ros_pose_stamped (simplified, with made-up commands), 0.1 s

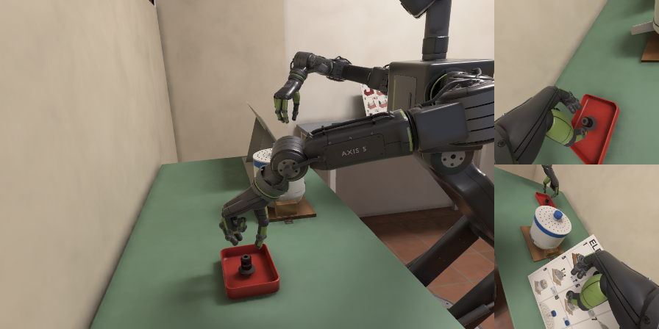R 430 -182 231, 1 0 -100, 73 69 1, 32, tips 15 23 124, 24 70 126, 6 71 125, -10 41 66, -21 39 59. L 571 410 87, 1 0 -100, -91 42 -1, 35, tips 15 -22 124, 24 -72 125, 6 -73 126, -10 -42 60, -22 -40 55. Base. Camera 519 1033 457, 6 -95 -31, -100 -4 -7
right_pose: {position: {x: 0.4299, y: -0.1824, z: 0.2312}, orientation: {x: 0.395, y: 0.919, z: 0.003, w: 0.002}}
right_gripper: {position: 0.0322}
right_thumb: {thumb_x: 0.0147, thumb_y: 0.0230, thumb_z: 0.1243}
right_index: {index_x: 0.0241, index_y: 0.0699, index_z: 0.1257}
right_middle: {middle_x: 0.0058, middle_y: 0.0706, middle_z: 0.1253}
right_ring: {ring_x: -0.0101, ring_y: 0.0406, ring_z: 0.0662}
right_little: {little_x: -0.0211, little_y: 0.0392, little_z: 0.0594}
left_pose: {position: {x: 0.5706, y: 0.4101, z: 0.0866}, orientation: {x: -0.538, y: 0.843, z: -0.002, w: 0.007}}
left_gripper: {position: 0.0353}
left_thumb: {thumb_x: 0.0150, thumb_y: -0.0219, thumb_z: 0.1245}
left_index: {index_x: 0.0241, index_y: -0.0719, index_z: 0.1254}
left_middle: {middle_x: 0.0059, middle_y: -0.0725, middle_z: 0.1256}
left_ring: {ring_x: -0.0099, ring_y: -0.0416, ring_z: 0.0597}
left_little: {little_x: -0.0218, little_y: -0.0401, little_z: 0.0546}
base: {forward: 0.0000, left: 0.0000, turn_left: 0.000}

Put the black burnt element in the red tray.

right_pose: {position: {x: 0.4296, y: -0.1826, z: 0.2311}, orientation: {x: 0.395, y: 0.918, z: 0.004, w: 0.001}}
right_gripper: {position: 0.0324}
right_thumb: {thumb_x: 0.0144, thumb_y: 0.0228, thumb_z: 0.1245}
right_middle: {middle_x: 0.0058, middle_y: 0.0705, middle_z: 0.1253}
right_ring: {ring_x: -0.0102, ring_y: 0.0406, ring_z: 0.0664}
right_little: {little_x: -0.0216, little_y: 0.0395, little_z: 0.0594}
left_pose: {position: {x: 0.5565, y: 0.4008, z: 0.1333}, orientation: {x: -0.534, y: 0.845, z: -0.003, w: 0.002}}
left_gripper: {position: 0.0336}
left_thumb: {thumb_x: 0.0153, thumb_y: -0.0226, thumb_z: 0.1246}
left_index: {index_x: 0.0236, index_y: -0.0711, index_z: 0.1251}
left_middle: {middle_x: 0.0059, middle_y: -0.0709, middle_z: 0.1258}
left_ring: {ring_x: -0.0099, ring_y: -0.0417, ring_z: 0.0637}
left_little: {little_x: -0.0218, little_y: -0.0401, little_z: 0.0576}
base: {forward: -0.0001, left: 0.0000, turn_left: 0.000}
